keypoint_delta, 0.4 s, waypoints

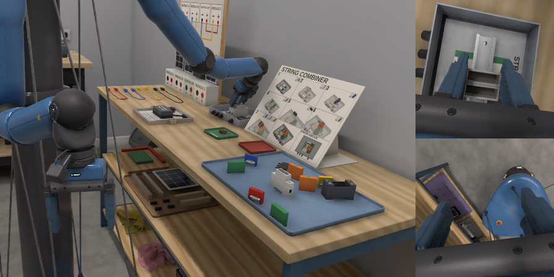R -210 418 675, 8 99 -8, -99 8 -11, 94. L 161 404 1730, -30 82 49, 86 0 51, 44. Base. Camera 472, 2 32 95, 100 -8 0

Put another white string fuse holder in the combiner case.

R499499500 L500500500509500505491500495 B500500500
